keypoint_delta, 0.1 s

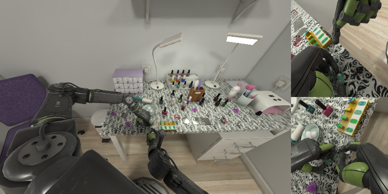R -5 521 268, -68 38 63, 72 54 44, 0, tips 33 78 95, 29 110 121, 5 40 64, -10 37 59, -22 37 55. L -11 586 352, -2 100 -9, -97 0 23, 18, tips 17 -23 106, 17 -70 107, 6 -43 74, -10 -40 66, -21 -39 60. Base. Head 31 42. Camera 1332, 0 67 74, 100 0 0

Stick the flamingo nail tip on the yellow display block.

R500500500t500500500i500500500m500500500r500500500l500500500 L500500499507500500494500503t501495500i501504500m500500500r500500500l500500500 B500500500 E500500
